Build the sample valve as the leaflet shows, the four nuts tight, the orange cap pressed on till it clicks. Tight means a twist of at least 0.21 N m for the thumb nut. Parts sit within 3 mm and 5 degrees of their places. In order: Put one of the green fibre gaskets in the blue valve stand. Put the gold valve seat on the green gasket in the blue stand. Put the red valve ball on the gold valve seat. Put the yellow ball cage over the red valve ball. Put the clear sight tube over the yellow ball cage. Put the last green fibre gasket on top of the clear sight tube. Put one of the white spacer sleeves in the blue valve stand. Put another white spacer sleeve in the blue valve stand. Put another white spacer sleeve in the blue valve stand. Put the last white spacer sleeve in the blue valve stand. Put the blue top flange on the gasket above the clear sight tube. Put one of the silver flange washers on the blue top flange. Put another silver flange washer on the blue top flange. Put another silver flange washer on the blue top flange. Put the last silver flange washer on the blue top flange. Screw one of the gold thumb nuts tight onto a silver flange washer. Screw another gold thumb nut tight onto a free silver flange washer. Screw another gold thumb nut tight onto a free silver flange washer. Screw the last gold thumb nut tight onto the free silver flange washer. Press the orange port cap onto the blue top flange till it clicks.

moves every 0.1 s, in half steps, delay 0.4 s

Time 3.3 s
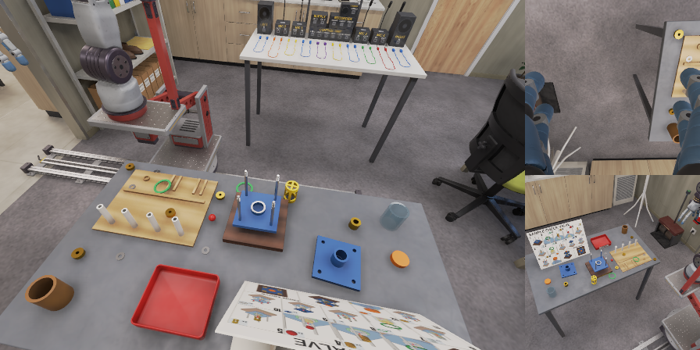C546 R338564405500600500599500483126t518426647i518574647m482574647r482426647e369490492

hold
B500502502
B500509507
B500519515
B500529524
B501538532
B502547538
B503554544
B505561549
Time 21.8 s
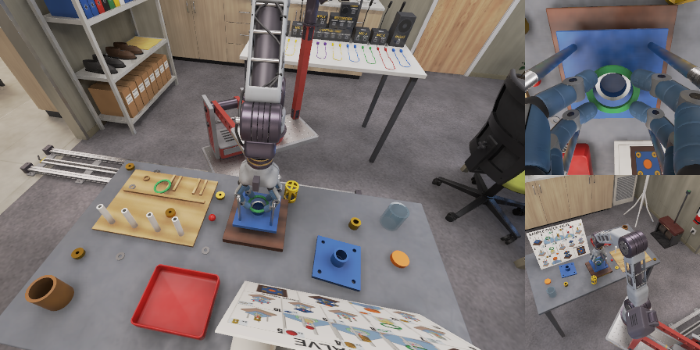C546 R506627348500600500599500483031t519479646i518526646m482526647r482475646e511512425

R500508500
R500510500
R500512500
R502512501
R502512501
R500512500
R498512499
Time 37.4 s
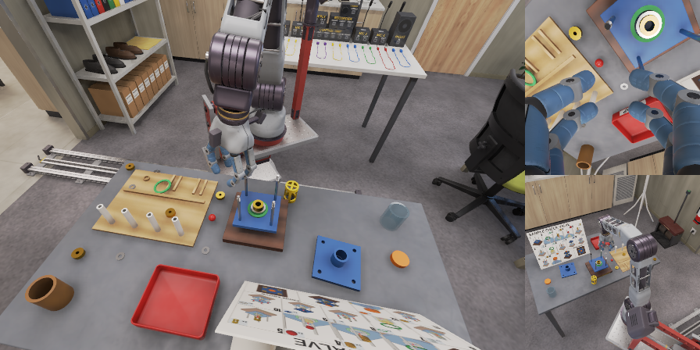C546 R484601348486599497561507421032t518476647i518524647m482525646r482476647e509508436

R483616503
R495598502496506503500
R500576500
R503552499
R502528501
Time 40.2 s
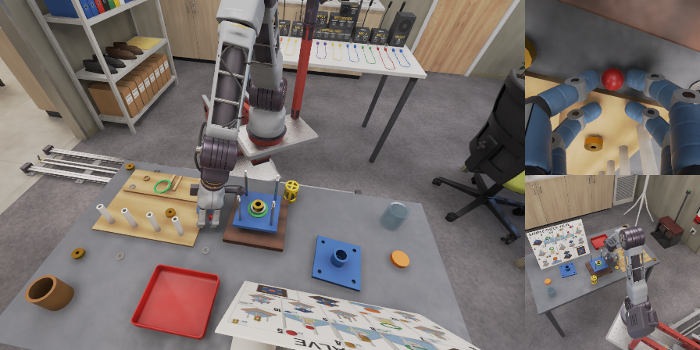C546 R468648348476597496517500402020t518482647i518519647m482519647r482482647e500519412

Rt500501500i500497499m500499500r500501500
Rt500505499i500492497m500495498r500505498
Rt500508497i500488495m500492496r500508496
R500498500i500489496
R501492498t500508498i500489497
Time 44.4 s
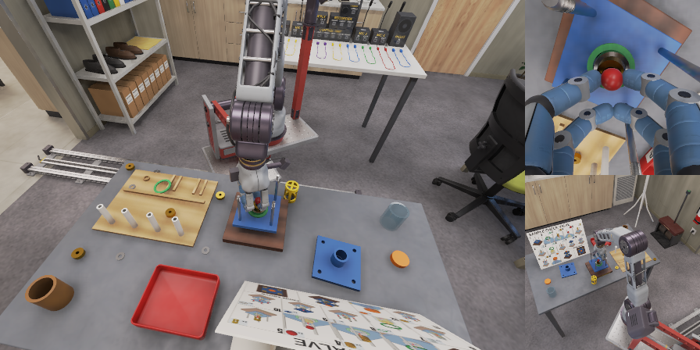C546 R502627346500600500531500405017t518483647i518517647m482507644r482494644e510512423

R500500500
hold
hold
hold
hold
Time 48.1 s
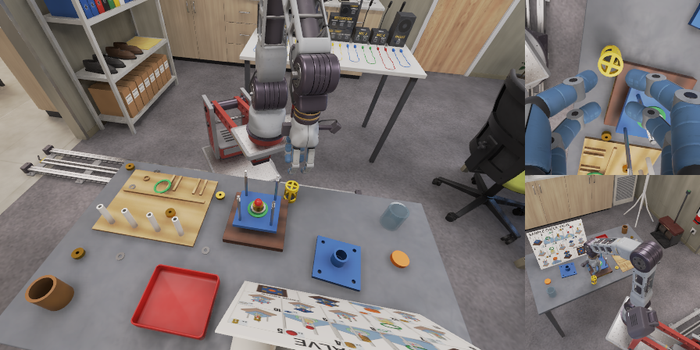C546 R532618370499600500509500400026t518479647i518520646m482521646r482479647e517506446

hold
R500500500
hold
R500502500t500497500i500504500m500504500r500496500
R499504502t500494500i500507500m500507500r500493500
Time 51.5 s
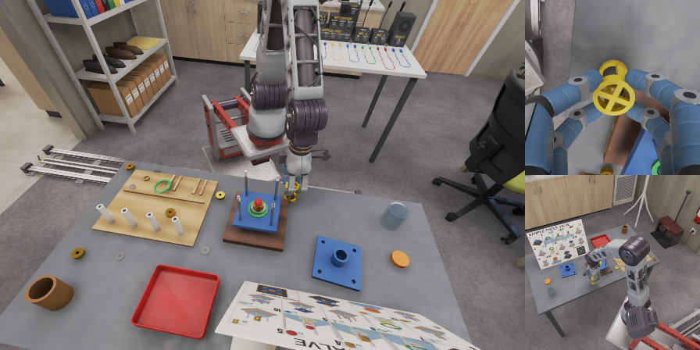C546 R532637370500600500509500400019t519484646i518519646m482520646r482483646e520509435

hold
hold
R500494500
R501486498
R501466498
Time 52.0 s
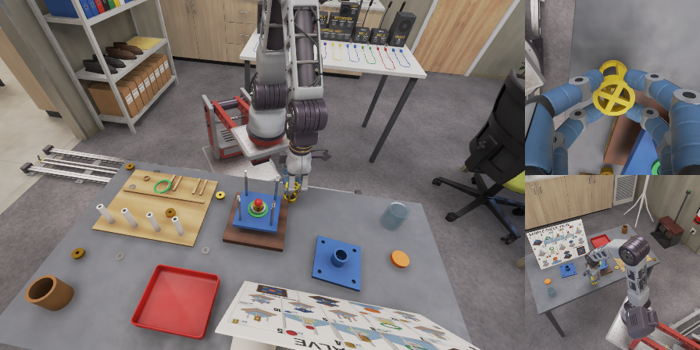C546 R532637370500600500509500400018t519484646i518519646m482519646r482483646e520509435

R501446498
R500418500
R498396499
R496376498
R492368494500502500500
R479374483500506500500
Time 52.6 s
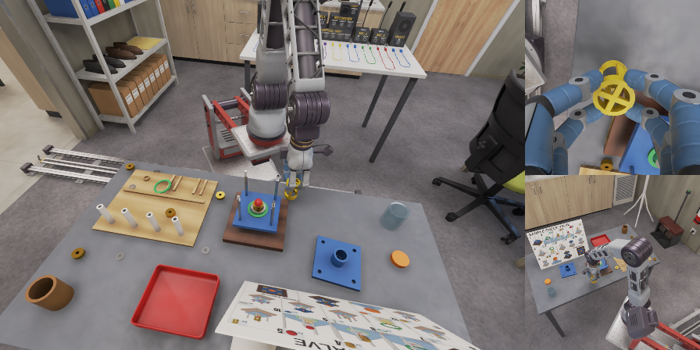C546 R532629370500600500509500400018t519484646i518519646m482519646r482483646e518507442

R462388469500510500500
R441412452502514501500
R427436441502518501500r501514495
R421472435502518501500
R423502439500518500500
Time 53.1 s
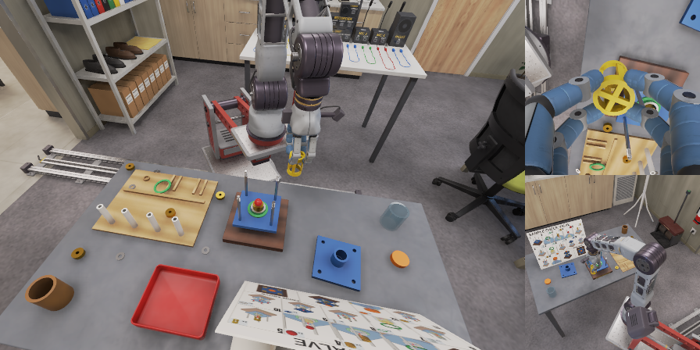C546 R530599368500600499506499400018t519485646i518519646m482519646r482483646e515505455

R433538446499516502500
R447562458499514502500
R467580472
R481584484500504500500
R494574495
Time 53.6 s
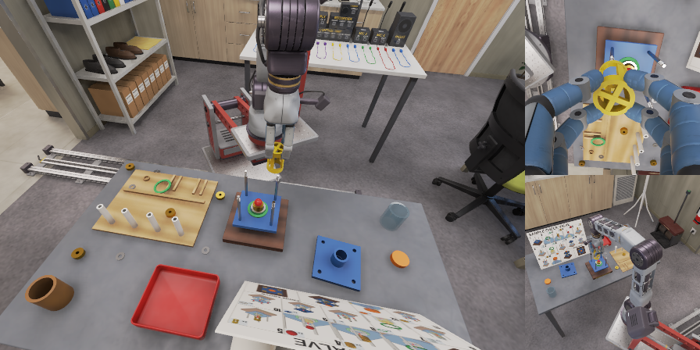C546 R511590352501600500490500400018t519485646i518519646m482519646r482483646e514507443

R498556499
R500530500
R500512500
hold
Ri501485494m501484494r501514495
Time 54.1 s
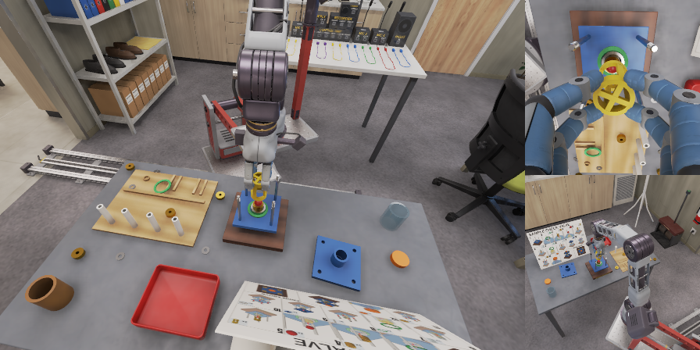C546 R506607348501600501486501401018t519484646i518519646m482519646r482483646e512509433

hold
R500502500
R500506500
R500510500
R502510501
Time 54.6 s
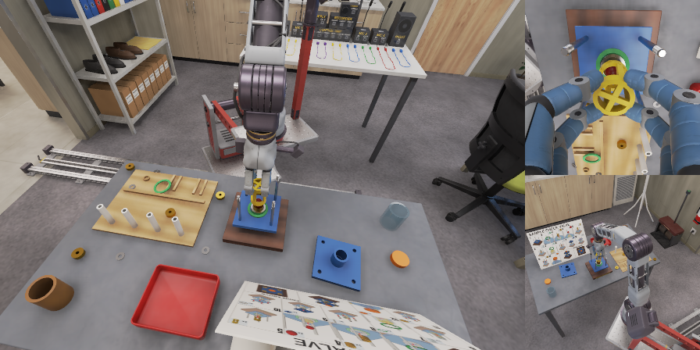C546 R506610348500600500486500401018t519484646i518519646m482519646r482483646e512509432

R502510501
R502510501
R500512500
R500512500
R500512500
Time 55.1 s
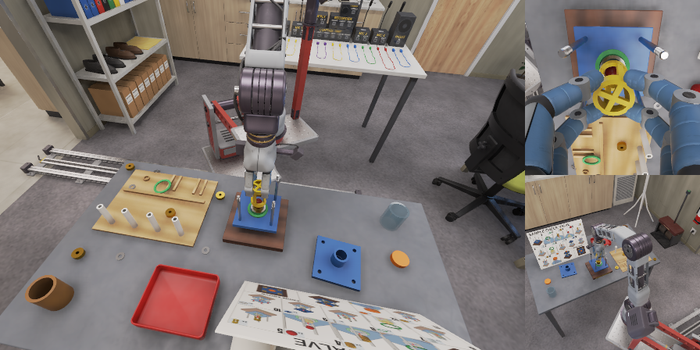C546 R506612348500600500486500401018t519484646i518519646m482519646r482483646e512509432

R500512500
R500512500
R500512500i501485494m501484494r501514495
R500500500i501485494m501484494r501514495
Ri501485494m501484494r501514495
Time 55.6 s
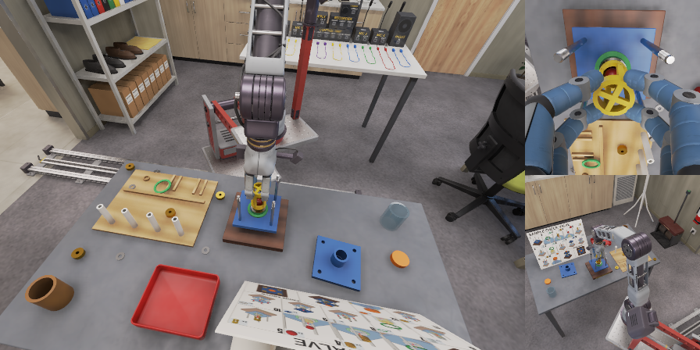C546 R506615348500600500486500401018t519484646i518519646m482519646r482483646e512510430

Ri501485494m501484494r501514495
Ri501485495m501484495r501514495
Ri501485495m501484494r501514495
Ri501485495m501484494r501514495
Ri501485494m501484494r501514495
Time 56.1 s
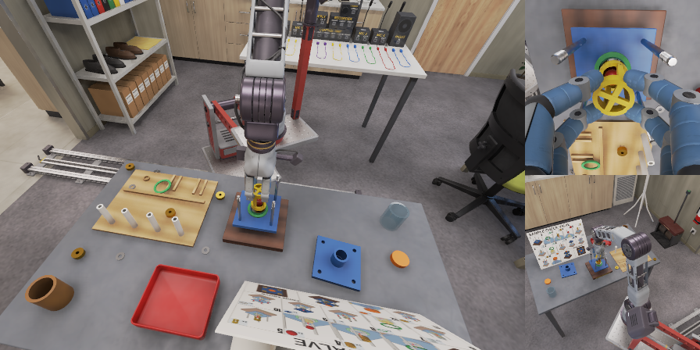C546 R506616348500600500486500401018t519484646i518518646m482519646r482483646e512510430

R499494502i501485494m501484494r502514495
R499486502i502485494m502484494r502514495
R500486500i502485494m502484494r502514495
Ri502485495m502484494r502514495
Ri502485495m502484494r502514495
Ri502485495m502484494r502514495
Ri502485494m502484494r502514495
Ri502485494m502484494r502514495
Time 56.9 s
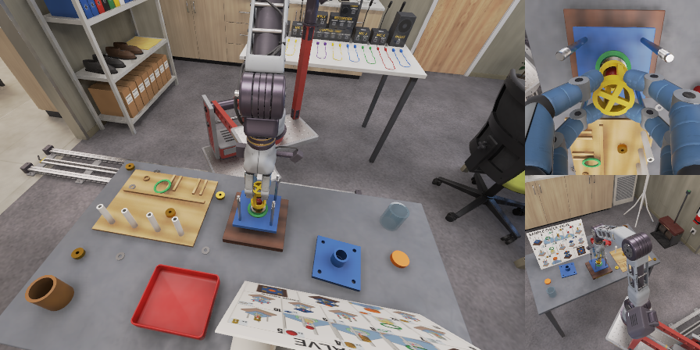C546 R506614348500600500486500401018t519484646i518518646m482519646r482483646e512510431

Ri502485494m502484494r502514495
R500502500i502485494m502484494r502514495
R500506500i502485494m502484494r502514495
R500510500i502485494m502484494r502514495
R499510502i502485494m502484494r502514495
R499510502i502485494m502484494r502514495
R500510500i502485494m502484494r502514495
R500512500i502485494m502484494r502514495
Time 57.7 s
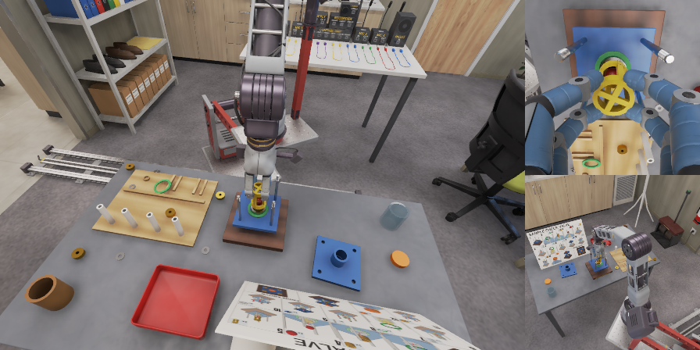C546 R506615348500600500486500401018t519484646i518518646m482519646r482483646e512510431

R502510501i502485494m502484494r502514495
R500510500i502485494m502484494r502514495
R500510500i502485494m502484494r502514495
R500510500i502485494m502484494r502514495
Ri502485494m502484494r502514495
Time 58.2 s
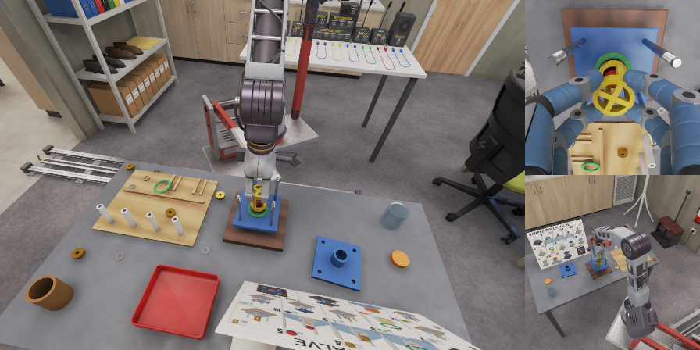C546 R506618348500600500486500401018t519484646i518518646m482519646r482483646e512510429

R500500500i502485495m502484494r502514495
Ri502486495m502484495r502514495
Ri502485495m502484495r502514495
Ri502485494m502484494r502514495
Ri502485494m502484494r502514495
Rt498511496i502485494m502484494r502514495
Rt499507498i502490497m502489497r502509497
Rt500502499i500498499m500497499r500502499
Rt501500500i500501500m500501500r500499500
Rt500499500
Ri500501500m500501500
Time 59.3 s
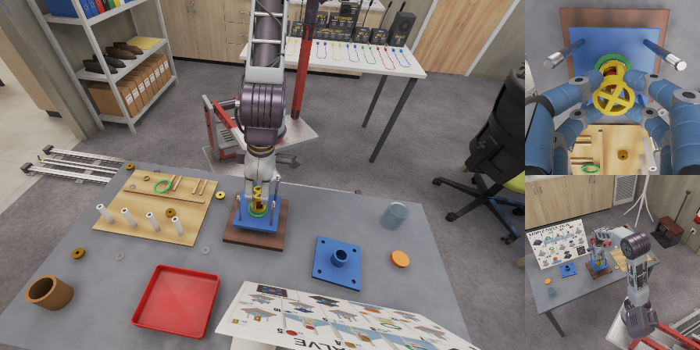C546 R506619348500600500486500401018t519484646i518518646m482519646r482483646e512510429

Rt500499500m500501500r500499500
Rt500496500i500504500m500504500r500496500
Rt500490499i500509500m500508500r500491500
Rt499486499i500514500m500512500r500487500
Rt499487500i500513501m500512500r500488500
Rt499489500i500512500m500512500r500489500
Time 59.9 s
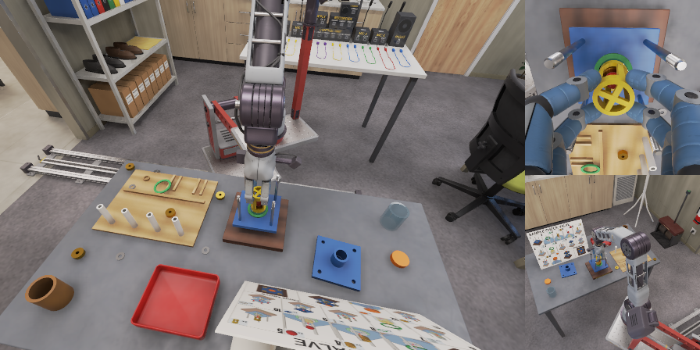C546 R506619348500600500486500401026t519480647i518522646m482523646r482479646e512510429

Ri500507500r500492500
Rt500496500i500503500m500504500
Rm500501500
R500492500
R500470500
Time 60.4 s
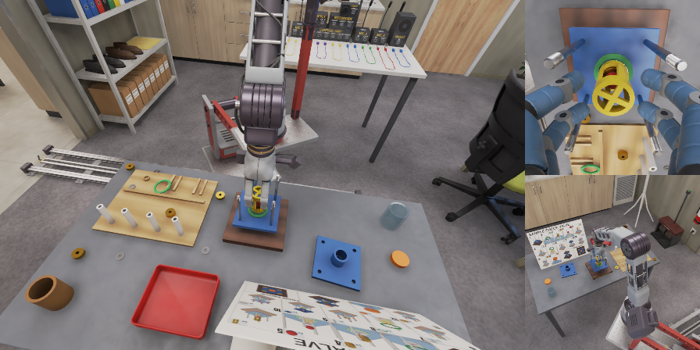C546 R506619348500600500486500401058t518464646i518538646m482537646r482465646e512510429

R503444499
R509418500
R521406499
R540412500499502502500
R564434497
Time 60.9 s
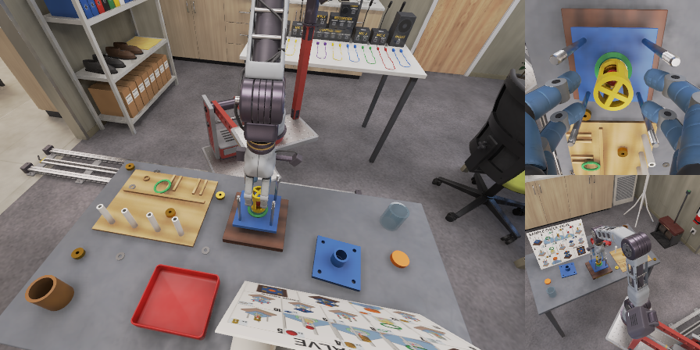C546 R507611348500600500486500401060t518462646i518538646m482539646r482462646e512509431

R597460495
R619484495
R634506496
R639524496501502498500
R641540495
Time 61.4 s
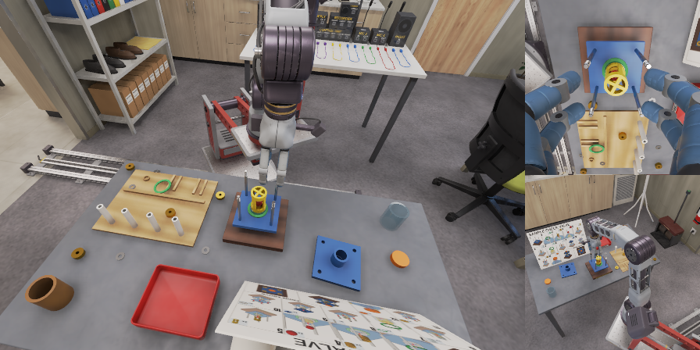C546 R519595348499600500486499401060t518462646i518538646m482539646r482462646e515508438

R639546496
R635554494
R632558495499502497500
R632564495
R630564496
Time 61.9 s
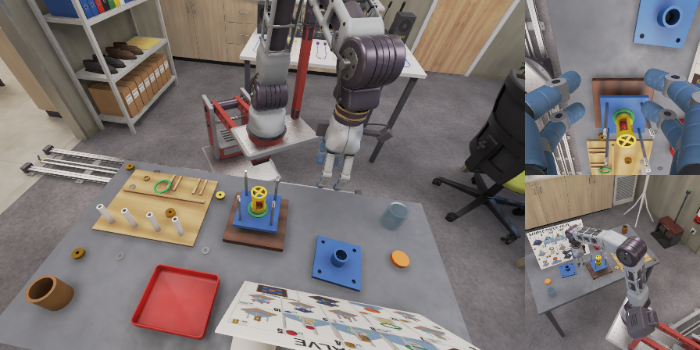C546 R553600348499600500485500401060t518462646i518538646m482539646r482462646e525510432

R625568496
R618566497
R606562495498502499500
R589552498
R566540498
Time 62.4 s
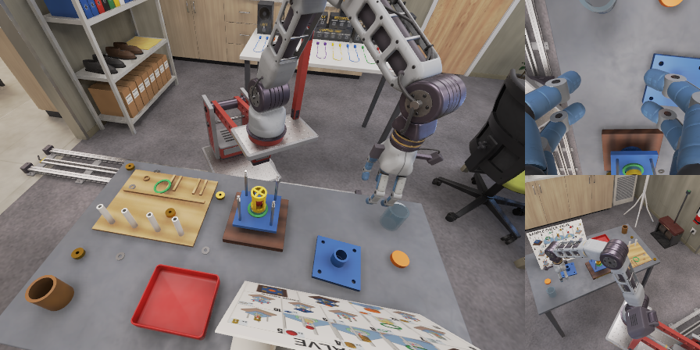C546 R586616348499600500484500401060t518462646i518538646m482539646r482462646e540517420

R546528498
R521514499
R507504499
R500500500
hold
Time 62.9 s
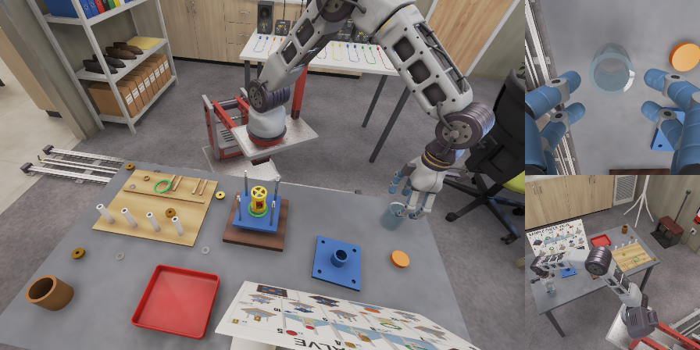C546 R607627348499600500483500401060t518462646i518538646m482539646r482462646e554525413

hold
R497506501
R497516501
R497526501
R497532501
R497530501
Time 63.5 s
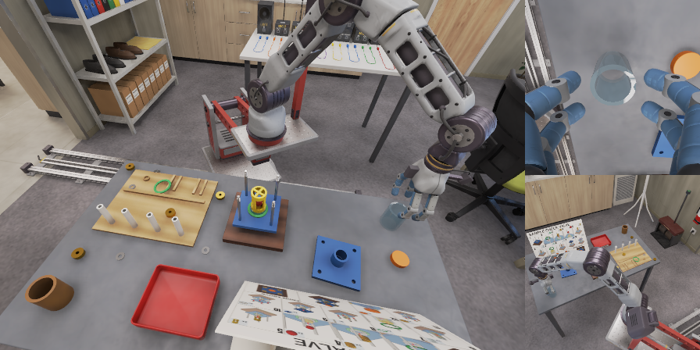C546 R607628348500600499483499401060t518462646i518538646m482539646r482462646e554526413

R500526500
R500518500
R500512500
R500506500
R500504500
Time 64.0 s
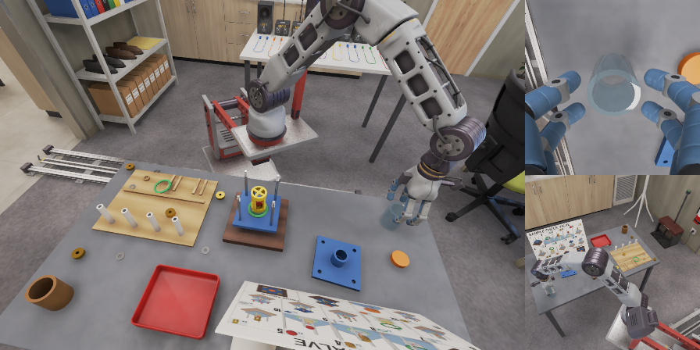C546 R607635348500600500483500401060t518462646i518538646m482539646r482462646e555527411

hold
hold
Ri500499500m500499500r500501500
Rt500504500i500496500m500496500r500504500
Rt500505500i500495500m500495500r500505500
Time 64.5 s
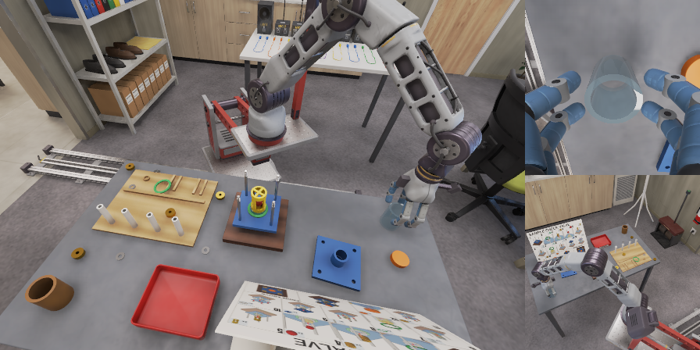C546 R607637348500600499483499401060t518462646i518538646m482538646r482462646e556528411

Ri500495500m500495500r500505500
Rt500505500i500495500m500495500r500505500
Rt500505500i500495500m500495500r500505500
Ri500495500m500495500r500505500
Rt500505500i500495500m500495500r500505500
Rt500505500i500495500m500500501r500505500
Rt500502499i500496499m500496499r500504499
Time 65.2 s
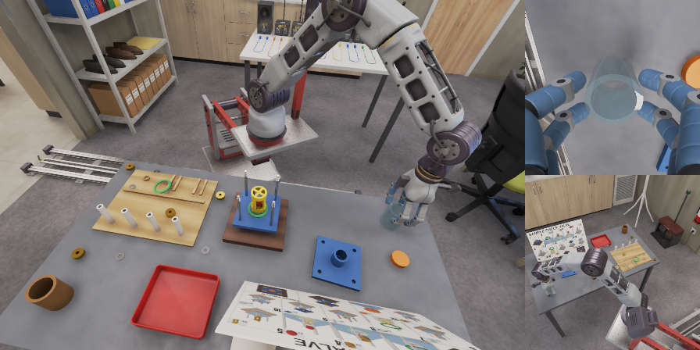C546 R607637348500600499483499401045t518470646i518531647m482531647r482469646e556528411

Rt500506498i500489497m500488497r500510497
Rt500510497i500483495m500481494r500516495
Rt500511497i500483495m500482495r500516495
Rm500484496
R500498500i500485496r500516496
R500492500
R496482500
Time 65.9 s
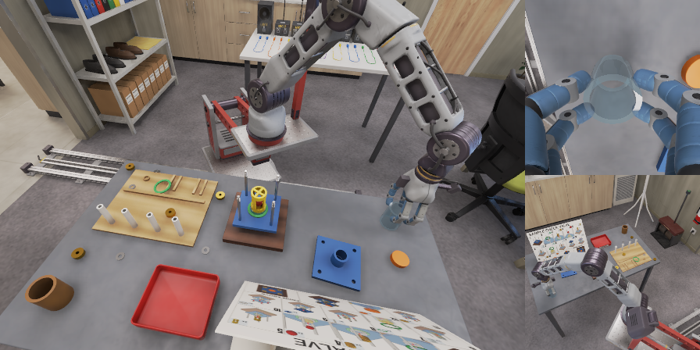C546 R607637348500600499483499401039t519473646i518527646m482528646r482472646e556528411

R487466500
R467450499
R439436501
R411428502
R391422503502500501500
R380422502
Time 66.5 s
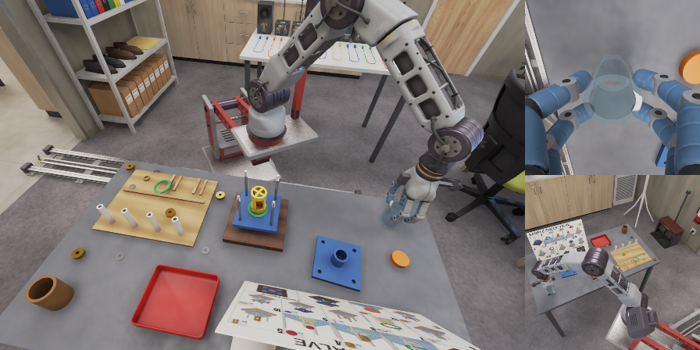C546 R605632348500600499483499401039t519473646i518527646m482528646r482472646e553525413

R376424502
R373428503
R369432503
R369436503
R366440504
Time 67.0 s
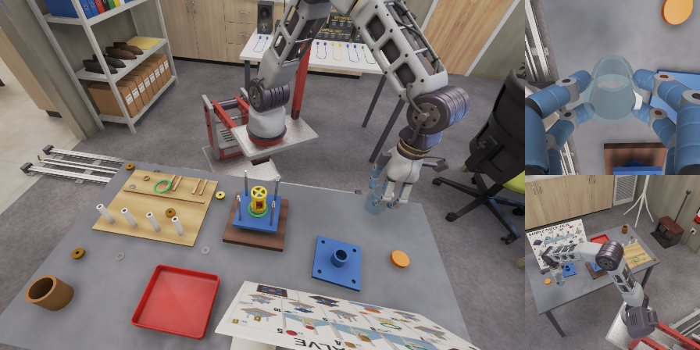C546 R581614348500600500483500401039t519473646i518527646m482528646r482472646e535514423

R364444503
R361450504
R362458502
R364472503
R374488501
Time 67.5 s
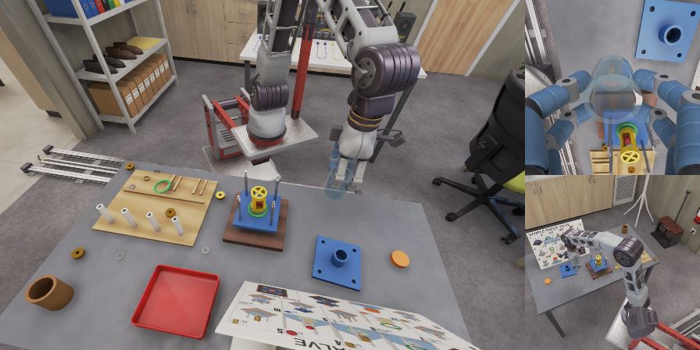C546 R544597348500600500483500401039t519473646i518527646m482528646r482472646e521509435

R396512501
R423530502
R454542502
R478540500500500500500
R492526498
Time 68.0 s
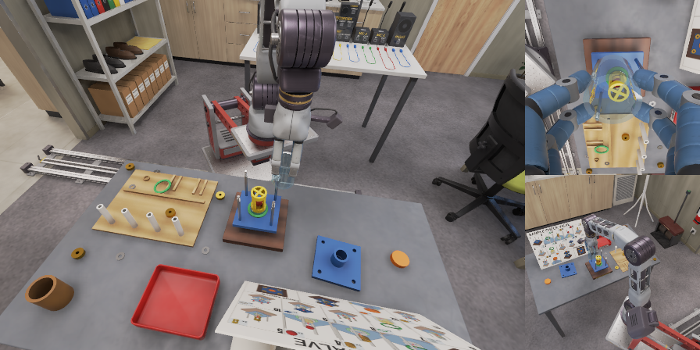C546 R513592348500600500483500401039t519473646i518527646m482528646r482473646e514507439

hold
hold
hold
R502504501
R501508503
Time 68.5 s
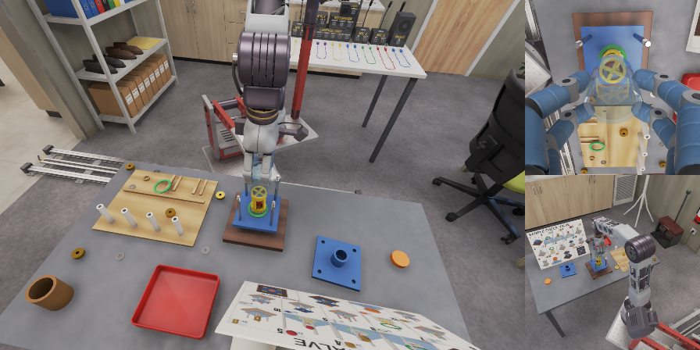C546 R506599348500600500483500401039t519473646i518527646m482528646r482473646e512508436

R499510502
R500510500
R500510500
R500510500
R500508500
R500510500
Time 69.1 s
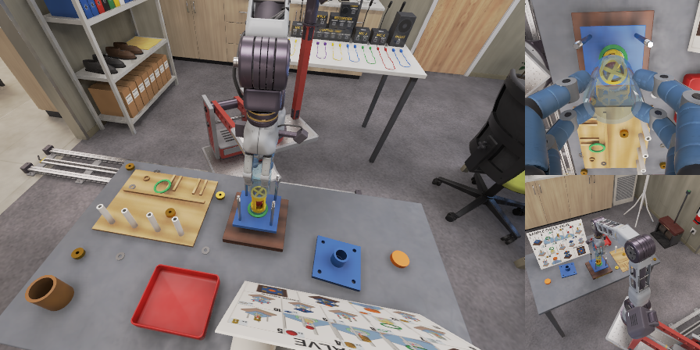C546 R506600348500600500483500401039t519473646i518527646m482528646r482473646e512508436

R500510500
R500510500
R500506500
hold
hold
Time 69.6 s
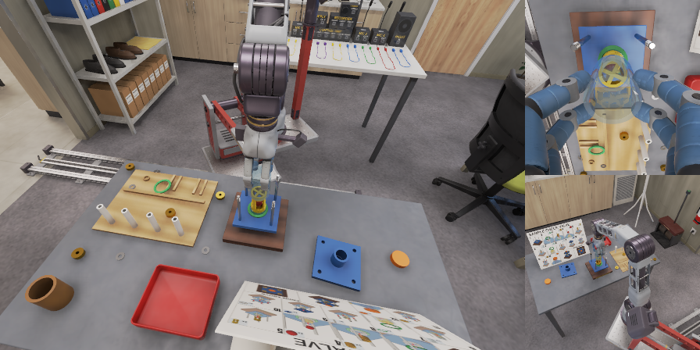C546 R506603348500600500483500401039t519473646i518527646m482528646r482473646e512508435

R500514500
R500530500
R500548500
R500554500
R500554500
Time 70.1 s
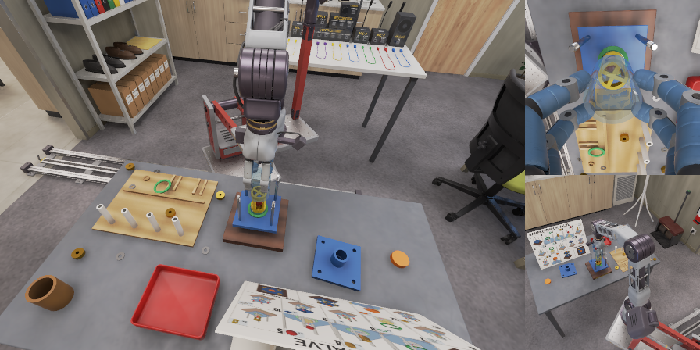C546 R506604348500600500483500401039t519473646i518527646m482528646r482473646e512508435

R500546500
R500536500
R500524500
R500512500
hold
